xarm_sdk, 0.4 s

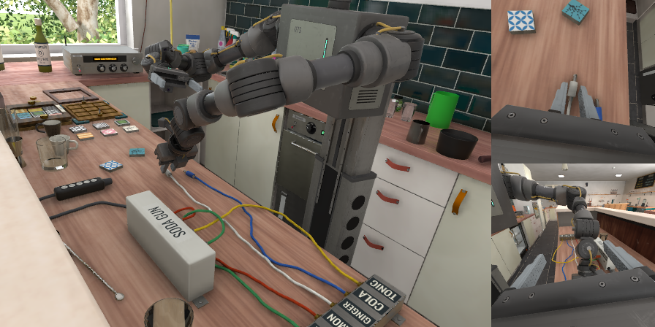R 471 -126 276, -12 99 -7, 97 13 21, 110. L 518 -97 30, 9 -58 -81, -99 -16 0, 22. Camera 775 854 526, -44 -79 -43, -89 45 9
right.set_servo_cartesian([471.3, -125.7, 276.0, 108.7, -77.5, 168.4])
right.set_gripper_position(850)
left.set_servo_cartesian([517.9, -97.3, 29.8, 179.9, -35.8, -80.9])
left.set_gripper_position(170)

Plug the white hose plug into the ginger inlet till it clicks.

right.set_servo_cartesian([471.4, -125.3, 276.1, 108.7, -77.5, 168.4])
left.set_servo_cartesian([518.3, -98.2, 18.0, 180.1, -35.8, -80.8])
